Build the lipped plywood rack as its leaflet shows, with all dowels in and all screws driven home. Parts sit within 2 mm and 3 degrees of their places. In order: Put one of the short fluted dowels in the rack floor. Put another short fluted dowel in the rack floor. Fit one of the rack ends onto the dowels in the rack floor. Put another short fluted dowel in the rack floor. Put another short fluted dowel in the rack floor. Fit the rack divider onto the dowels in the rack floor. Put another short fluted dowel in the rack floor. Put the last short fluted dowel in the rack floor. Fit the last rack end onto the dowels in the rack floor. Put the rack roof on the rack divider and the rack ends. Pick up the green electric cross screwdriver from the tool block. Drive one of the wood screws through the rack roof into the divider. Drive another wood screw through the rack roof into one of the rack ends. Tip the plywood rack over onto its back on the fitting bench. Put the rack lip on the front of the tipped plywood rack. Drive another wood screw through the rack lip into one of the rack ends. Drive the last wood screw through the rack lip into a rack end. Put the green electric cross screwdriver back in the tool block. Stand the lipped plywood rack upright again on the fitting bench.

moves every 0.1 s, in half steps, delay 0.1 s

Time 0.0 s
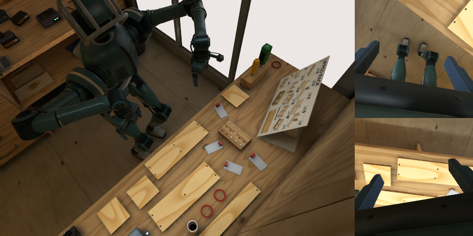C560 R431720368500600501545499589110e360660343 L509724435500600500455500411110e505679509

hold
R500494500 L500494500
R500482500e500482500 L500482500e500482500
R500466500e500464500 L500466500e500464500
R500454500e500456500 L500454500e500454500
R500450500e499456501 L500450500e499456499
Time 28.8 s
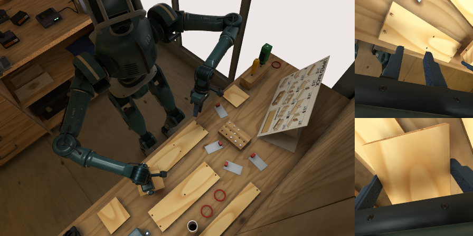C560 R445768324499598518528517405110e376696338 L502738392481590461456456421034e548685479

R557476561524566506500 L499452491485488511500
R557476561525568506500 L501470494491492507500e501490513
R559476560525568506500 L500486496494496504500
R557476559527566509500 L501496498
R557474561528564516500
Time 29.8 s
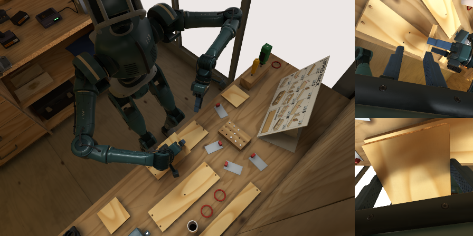C560 R475754357515581556420543459110e393700338 L502726390478582447470442424034e549683485

R556474558536552533500
R554472558536550533500
R550474552532546531500
R546478546528542527500
R538482538524534521500
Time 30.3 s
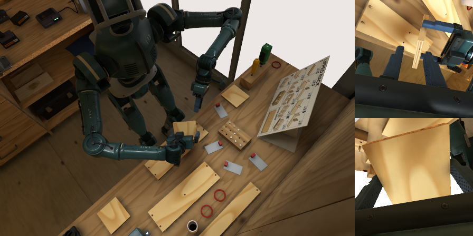C560 R490747373522566572403519513110e403701339 L502726390478582447469442424034e549683485

R529486530519528517500
R519490521514520513500
R512492514509512508500
R506496507
hold
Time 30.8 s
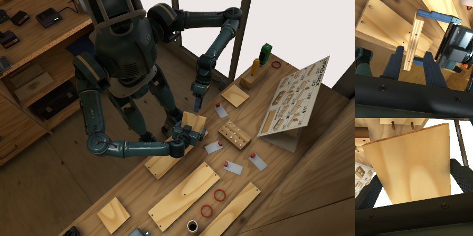C560 R497743380530558576407500537110e406701340 L502726390478582447469442424034e549683485

hold
hold
L494518493
L487538484
R501500498 L482556471
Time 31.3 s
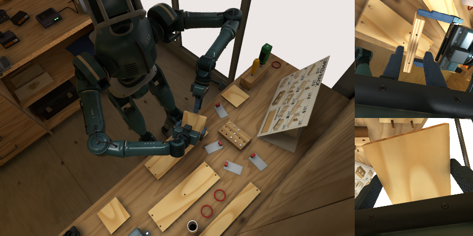C560 R497743380530558576407500537110e406701340 L501729389478582447469442424034e549684485

L480566461500498500500
L480570455
L484566456
L486552466
L490534476
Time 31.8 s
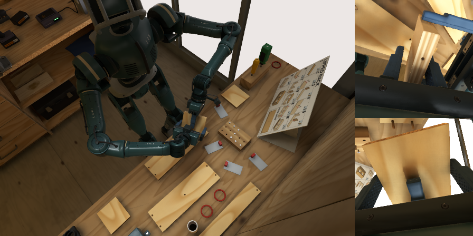C560 R497743380530558576407500537110e406701340 L496746378478582447470443424034e546692473

L496518490
L499506497
hold
L502500501500500500466
hold
L500500500
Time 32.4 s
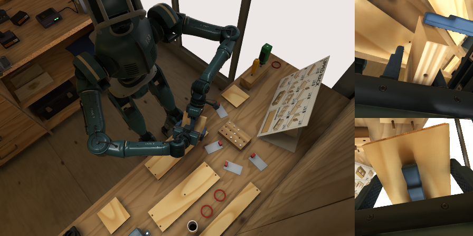C560 R497743380530558576407500537110e406701340 L495749376478582447470442424026e545695469

hold
hold
hold
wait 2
R501498498500502500514
hold
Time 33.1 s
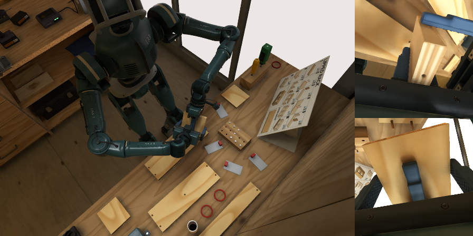C560 R497743381529558576407499536110e407702340 L495749376478581446470442425014e545695469

R497494492
R493486482
R488480471
R486474466
R487474464
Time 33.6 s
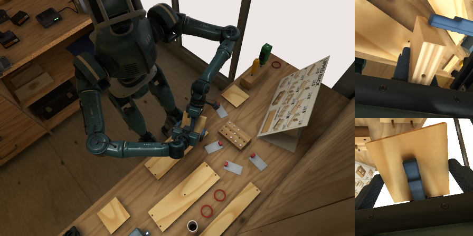C560 R496741378530558576407499537110e405701340 L495749375478581446470442424014e545695469

R489482476
R494488484500500500500
hold
hold
hold
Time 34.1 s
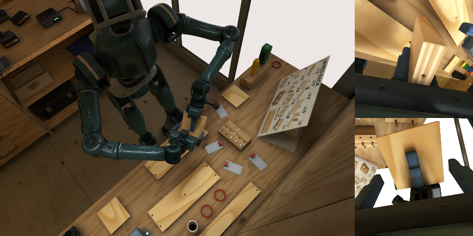C560 R494737372530558576407500537110e403698339 L495749376478582447470442424014e545695469

hold
L504504506504504495500e501490498
L509508515509510493500
L516514524515514489500
L523520534522518483500
L527526544531524478500
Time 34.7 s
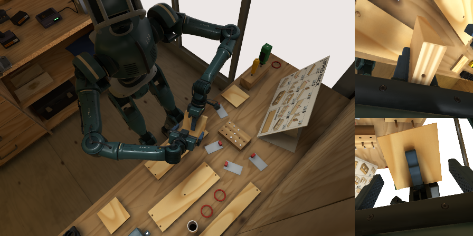C560 R494737372530558576407500537110e403698339 L497751379479586453463449423014e545693469

L533530551534530475500
L535532552534530475500
L535528550534528475500
L530522543530524480500
L523516532524520484500
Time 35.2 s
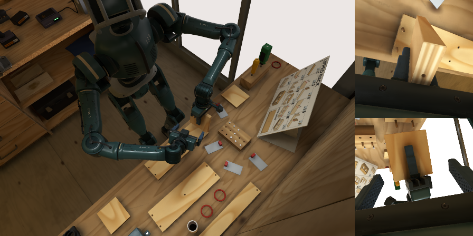C560 R494737372530558576407500537110e403698339 L506759392492599485435483426014e544688465

L517512522516514487500
L511508515510508491500
L505504509
hold
L500500500500500500500
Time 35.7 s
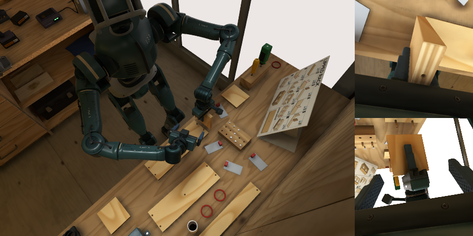C560 R494737372530558576407500537110e403698339 L510762397501600499426500433014e543687462

hold
L498500499
L489506491
L481514483e488502473
L481516483
L487514490
L494516498
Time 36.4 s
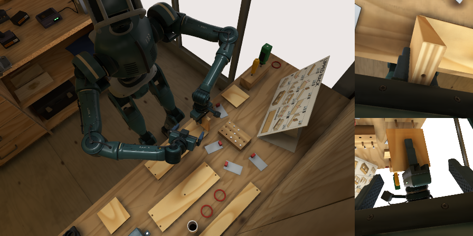C560 R494736372530558576407500537110e403697339 L507765395501600500426500433014e541688458

L501514498
L501514498
L500520500500502500500
L500524500
L500526500
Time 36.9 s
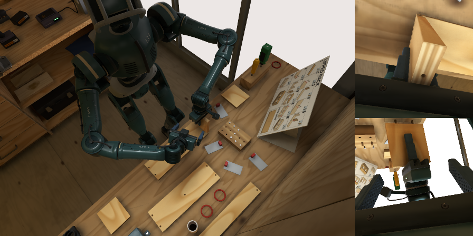C560 R494736372530558576407500537110e403698339 L506768394500600500426500433014e541689457

R501502498
L500524500
hold
hold
L500528500
L502536501
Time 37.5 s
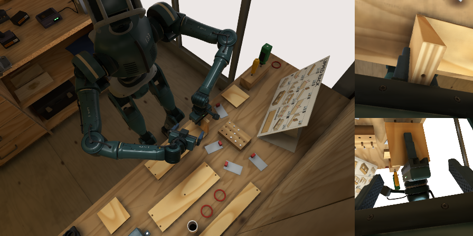C560 R494737372530558576407500537110e403698339 L506768394500600500426500433014e540690457

L502540501
L502544501
L503544499507500505500
L503540497511500509500
hold
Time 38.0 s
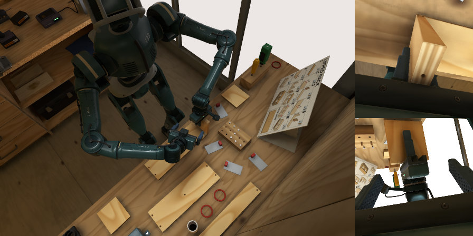C560 R494736372530558576407500537110e403698339 L506770394499600501426500433014e540691456

L503540499507500505500
L501540503497500497500
L499540506488500488500
L498540504488500488500
L499540502491502490500
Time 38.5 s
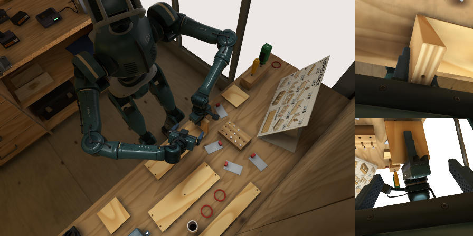C560 R494737372530558576407500537110e403698339 L506770395501600499426500433014e540691457

L503540499502502501500
L506540496511502509500
L505538498509500508500
L503538499507500505500
L501540503498500495500
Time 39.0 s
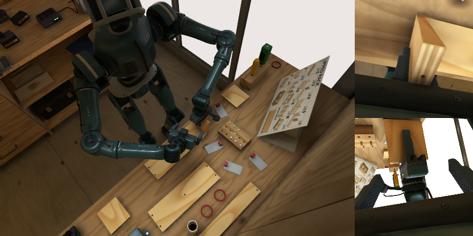C560 R493736373530558576407500537110e403698339 L506770394498600501426500433014e540691456

L498540506488500488500
L498538506488500488500
hold
L502540501497500497500
L503540499504500502500
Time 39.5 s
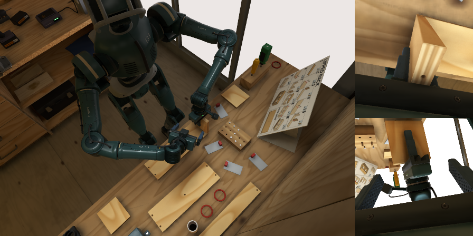C560 R494737372530558576407500537110e403698339 L506770395500600499426499433014e540691457

L502538501
hold
hold
L504542502505500504500
L504544500509500508500
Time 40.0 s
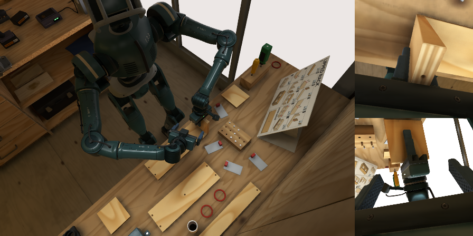C560 R494736372530558576407500537110e403698339 L506770394499600500426500433014e540691456

L504544500509500508500
L504544502507500505500
L502544505498500495500
L499544506488500488500e502506505
L499544506488500488500
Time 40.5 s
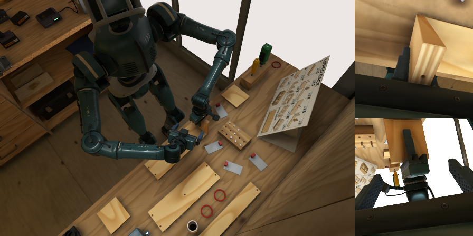C560 R494736372530558576407500537110e403698339 L506770394500600499426500433014e540691456

L500544504493500491500
L504546502502500501500
L507544499511500509500
L504544500511500509500
L504544500507500505500
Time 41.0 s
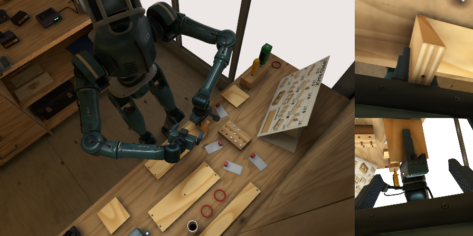C560 R493736373530558576407500537110e403698339 L506771394498600501426500433014e540690456

L502544505497500497500
L499544508488500488500
L499542506488500486500
L500544504493500491500
L504544502504500502500
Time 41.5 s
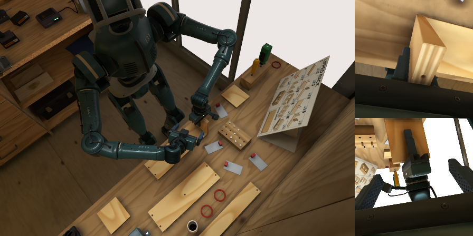C560 R494736372530558576407500537110e403698339 L506771395501600499426500433014e540690456

L507544499511500509500
L504542500509500508500
L504542500507500505500
L502542505497500497500
L499542508488500488500
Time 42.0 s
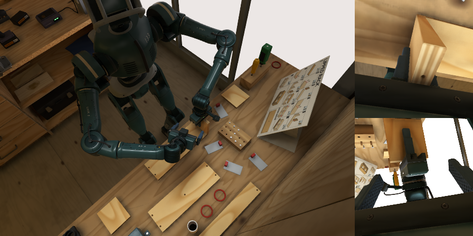C560 R494736372530558576407500537110e403698339 L506771394499600500426500433014e540690456

L499542506488500486500
L500542504491500490500
L503544503497500497500
L504544502502500501500
L503542503501500498500e496510494
